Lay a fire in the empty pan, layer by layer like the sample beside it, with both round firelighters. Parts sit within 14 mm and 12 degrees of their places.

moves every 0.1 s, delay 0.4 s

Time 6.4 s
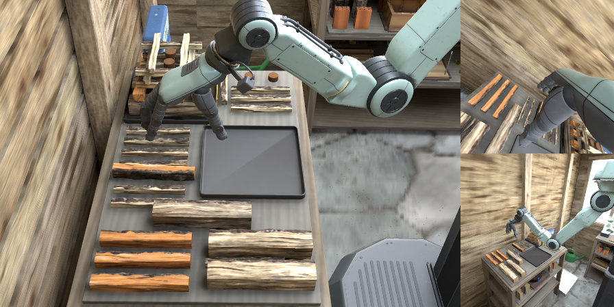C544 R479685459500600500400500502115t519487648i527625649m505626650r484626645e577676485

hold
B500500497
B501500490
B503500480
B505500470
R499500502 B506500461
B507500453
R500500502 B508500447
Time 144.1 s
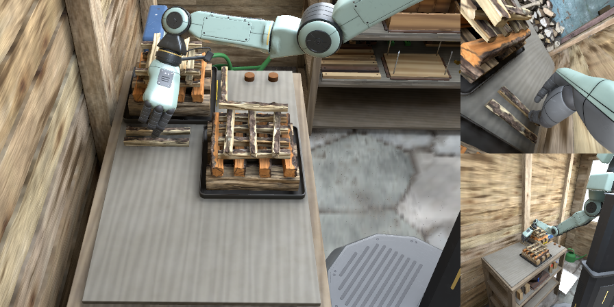C544 R453739523466594499501499400012t519534649i520578650m508552589r487548579e551673535

R500515500
R499511500
R500508500
R501506499t500502500i500497500
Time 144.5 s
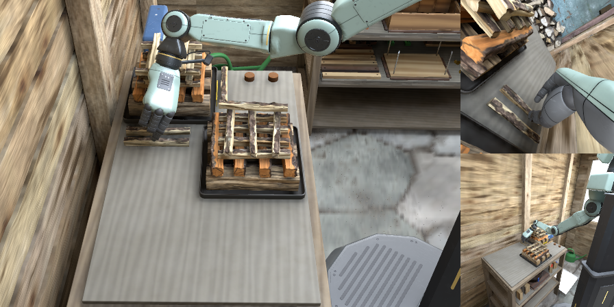C544 R453741524466594500500500400012t519534649i520578650m508552589r487548579e551673535

R501505499t500505500i501494500
R500504499t500505500i501494500
Rt500505500i501493500
Rt500501500i500498500
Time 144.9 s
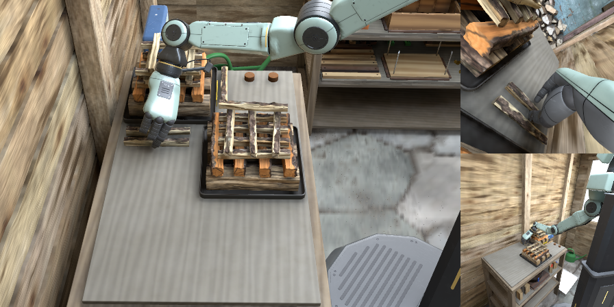C544 R453746523466594500500500400012t519534649i520578650m508552589r487548579e549672535

Rt501504498i501495498m500500499
Rt501509497i501491496m500500496r500501497
Rt501512496i502488496r500500496
Rm500500496
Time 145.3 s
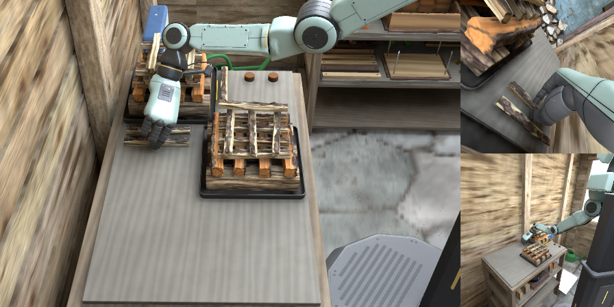C544 R453748523466594500500500400005t519538649i521573651m508552589r487548579e549672535

Ri502490497m500500496r500500497
Rm500500496r500500497
R500497500m500500496r500500497
R500486500m500500496r500501497
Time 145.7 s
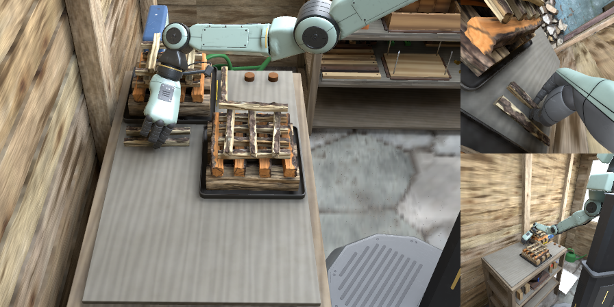C544 R453748523466594500500500400004t519539648i521571650m508552586r487549577e549672535

R501473499m500500496r500501497
R503461498
R505454497500501500500m500501497r500501497
R509453495
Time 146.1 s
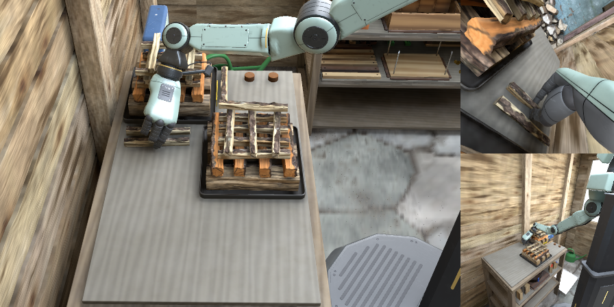C544 R453748523466594500500500400003t519539648i522571650m508553582r487548573e549672535

R513455493
R519458489t502510498r500502499
R524461486499501499500
R530467483
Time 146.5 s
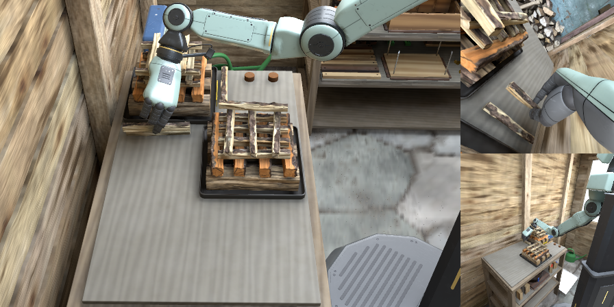C544 R454732522465594501499501400003t519539648i522571650m508553578r487550570e553676534

R536472481
R540479478
R542485477
R544491476500501499500
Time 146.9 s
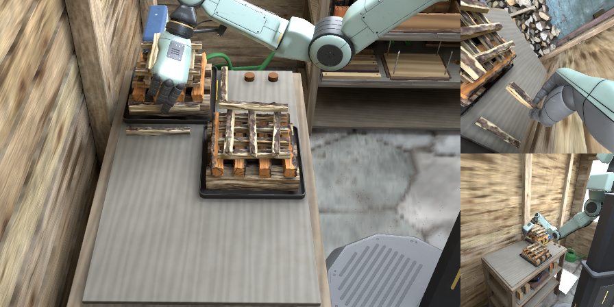C544 R463713518465594501498500400004t519539648i522571650m508554576r486552568e559682532

R544496475
R545503475
R545508476499500499500
R543513477
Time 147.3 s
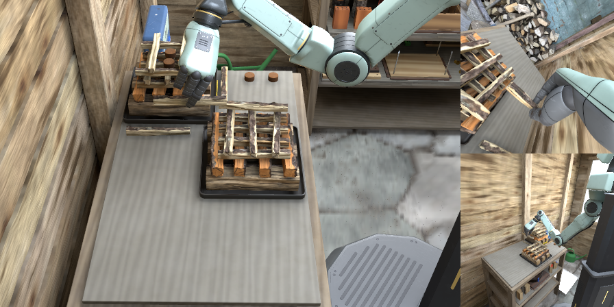C544 R480703509465594501498500400004t520539649i522571650m508554576r486552568e569690527

R541518477
R532522482500501499500
R521523489
R511516494
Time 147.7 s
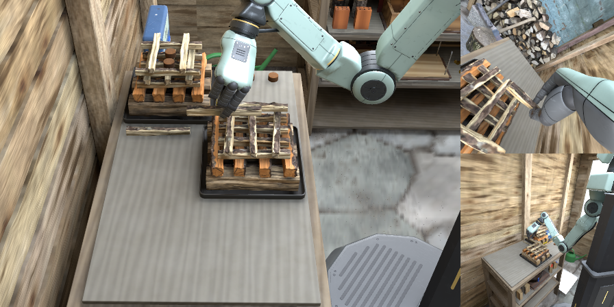C544 R499703499465594502496500400004t520539649i522571650m508554576r486552568e584698522

R503506498
R500501500
hold
hold
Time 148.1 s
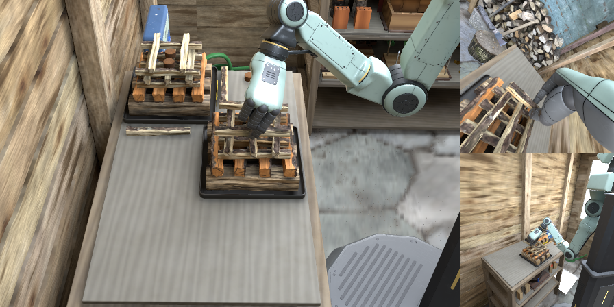C544 R514712492466594502495501400004t520539649i522571650m508554576r486552568e601704519

R500504500
R500510500t503511497i501490497
R500511500500501500500
R500507500t502510497i501491497
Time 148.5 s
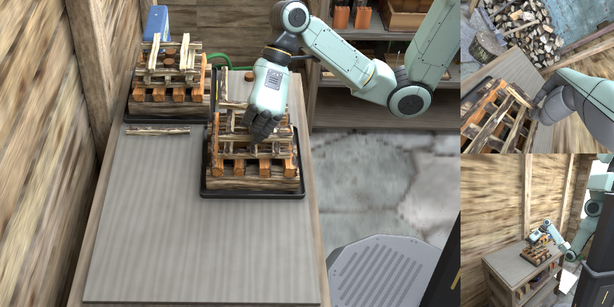C544 R515714491466594502495500400004t520539649i522571650m508554576r486552568e603704518

R500504500t500504499i500496499
Rt499500500i501500500
R500501500t499499500
Ri500501500
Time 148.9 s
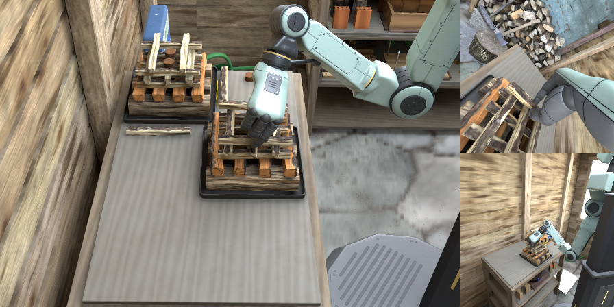C544 R515717491466594502495500400004t520539649i522571650m508554576r486552568e605705518

Rt500499500
Rt500498500i500502500
Rt500496500i500504500
Ri500505500
Rt500499500i499505500
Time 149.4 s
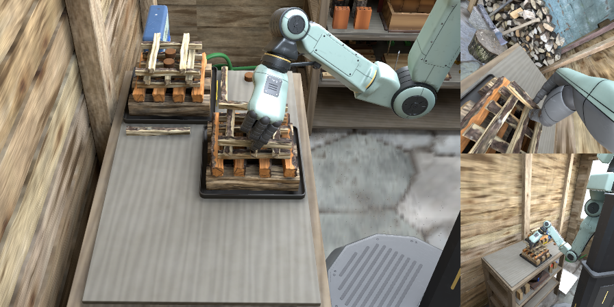C544 R514718491466594502494500400006t520537649i522573650m508554576r486552568e605705518

R500498501i499504500
R500486502500502500500
R499473507500505499500t500499500i499502500m500499504r500498503
R499473523499510497500t500495500i499504500m500499508r500497507
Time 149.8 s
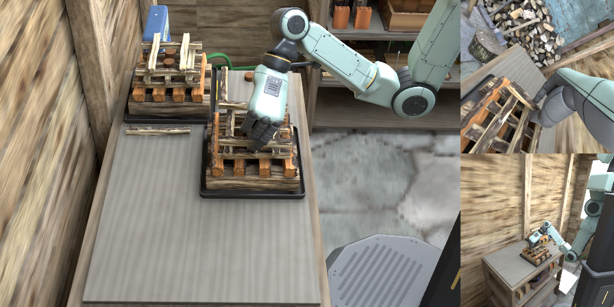C544 R515718491466594502494500400011t520534649i522576650m508554576r486552568e605705518

R499480541499514496500t500492500i499507500m500499508r500497508
R500490551499516496500i499505500m500500504r500498507
R499497554499517496500m500500503r500500505
R499503554499517495500m500500503
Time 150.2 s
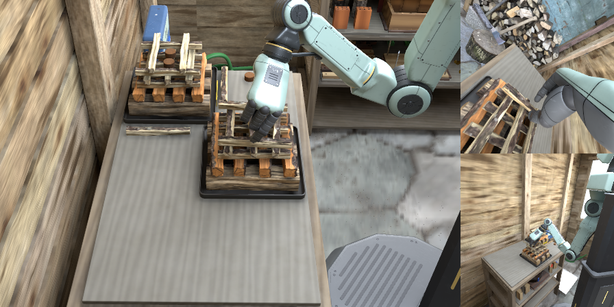C544 R514711494467594504489500401013t520534649i521580650m508553578r487551569e603704519

R499506554499517495500r500500502
R499509554499517495500m500500503
R500511554499517496500m500500503
R500512554498517496500
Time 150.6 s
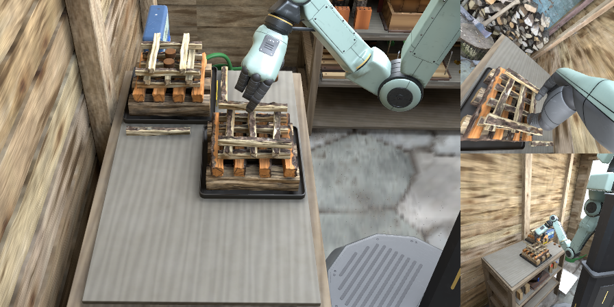C544 R514707516475596508465499406023t520527649i520585650m508552585r487549578e600703524

R499513553498517496500
R499515553498517497500
R499517553498516497500
R500518552498516497500
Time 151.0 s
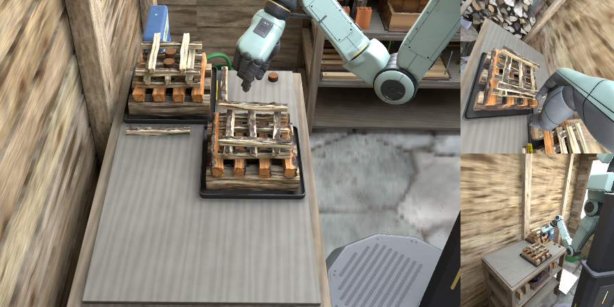C544 R514711540484598510443499418023t520527649i520586650m508552589r487548579e600703529

R500519552498517497500
R500522551497517497500
R499524550497517498500
R500528548497517498500
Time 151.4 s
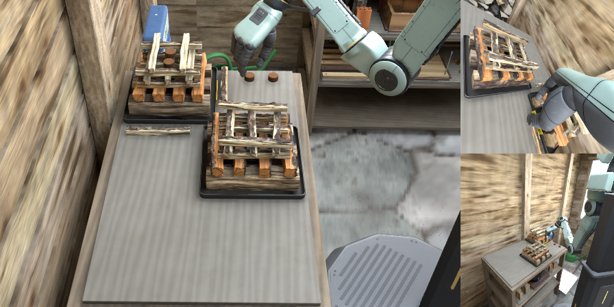C544 R514718563492599508425499434023t520527649i520586650m508552589r487548579e599702536

R500531544497516498500
R500532532498514499500
R500528519499511500500
R500518509500506500500
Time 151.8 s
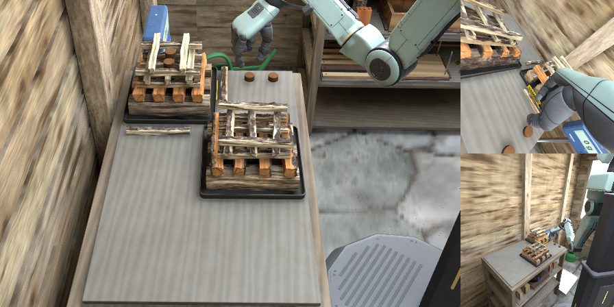C544 R514727584498600504410500456023t520527649i520586650m508552589r487548579e598700543

hold
R500501500501501500500
R500500499
hold
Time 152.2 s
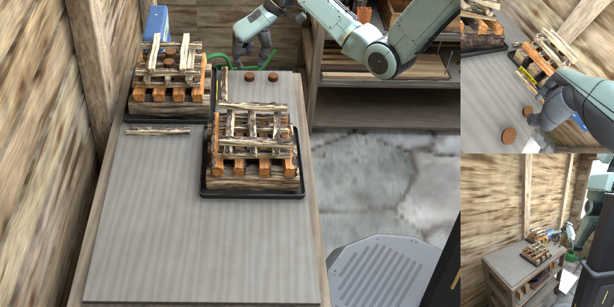C544 R514740596500600499404500473023t520527649i520586650m508552589r487548579e598699547

hold
hold
R500510500
R500519500
